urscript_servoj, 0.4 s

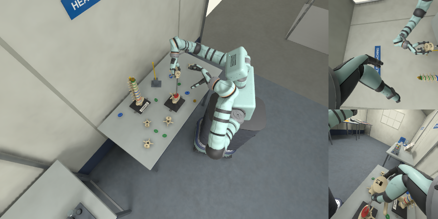R joints 90 44 -29 88 144 -113 48, 484 -45 1125, -37 17 -91, 41 91 0, 29, tips 12 10 105, 13 66 105, 5 37 52. L joints 119 87 -29 119 122 -85 23, 382 162 1367, 83 -5 -56, -23 88 -42, 81, tips 13 10 103, 18 -89 104, 3 -90 105. Torso joints 178. Base. Camera 389 714 2056, 12 -45 -89, -98 -19 -4
servoj([1.5679, 0.7614, -0.5014, 1.5365, 2.5052, -1.9672, 0.8298]) # right
rq_move(163) # right
set_thumb([0.012, 0.010, 0.105]) # right
set_index([0.013, 0.066, 0.105]) # right
set_middle([0.005, 0.037, 0.052]) # right
servoj([2.0790, 1.5265, -0.5147, 2.0682, 2.1260, -1.4884, 0.3970]) # left
rq_move(0) # left
set_thumb([0.013, 0.010, 0.103]) # left
set_index([0.018, -0.089, 0.104]) # left
set_middle([0.003, -0.090, 0.105]) # left
set_torso([0.178])
set_base([0.000, 0.000, 0.0000])

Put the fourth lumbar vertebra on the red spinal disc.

servoj([1.5427, 0.7651, -0.4975, 1.5522, 2.4926, -1.9591, 0.8181]) # right
rq_move(209) # right
set_thumb([0.013, 0.028, 0.102]) # right
set_index([0.015, 0.048, 0.102]) # right
set_middle([0.005, 0.038, 0.052]) # right
set_base([0.000, 0.000, -0.0002])
